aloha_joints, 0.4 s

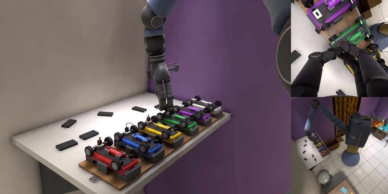R joints -3 137 -59 113 -30 31 -3, 245 -835 891, -19 6 -98, -20 97 10, 0, tips 0 -6 175, 15 13 179, -15 3 175. Torso joints 587. Base. Camera 356 109 1231, -4 -95 -31, -100 3 3
[-0.061, 2.400, -1.030, 1.978, -0.532, 0.547, -0.051, 0.00, 0.000, -0.006, 0.175, 0.015, 0.013, 0.179, -0.015, 0.003, 0.175, 0.587, 0.000, 0.000, 0.000]

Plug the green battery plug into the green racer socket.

[-0.064, 2.384, -1.031, 1.976, -0.529, 0.533, -0.050, 0.00, 0.000, 0.024, 0.156, 0.015, -0.017, 0.164, -0.015, -0.016, 0.165, 0.586, 0.000, 0.000, 0.000]
